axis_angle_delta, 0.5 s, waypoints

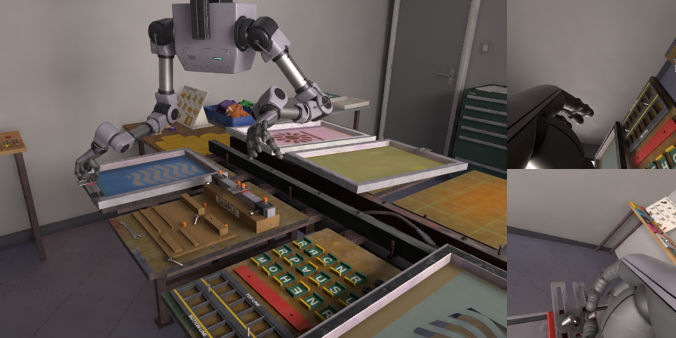R 375 -405 36, -1 1 -100, 32 -95 -1, 2, tips 15 34 109, 22 57 110, 5 45 62, -12 43 56, -28 40 51. L 427 414 282, 42 53 -74, -90 36 -26, 96, tips 15 12 123, 26 -105 124, 5 -106 125, -16 -106 122, -40 -102 103. Base. Camera 1434 855 668, -84 -40 -36, -43 90 0

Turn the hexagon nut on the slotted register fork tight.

right position: 0.3 -0.1 0.1; rotation: 0.00 0.00 1.00 66.2; gripper: 0.5; thumb: 0.0 -0.1 0.0; index: 0.0 0.2 0.0; middle: 0.0 -0.1 0.6; ring: 0.0 -0.3 0.6; little: 0.1 -0.2 0.5
left position: 0.0 0.0 0.0
base: 0.0 0.0 0.0
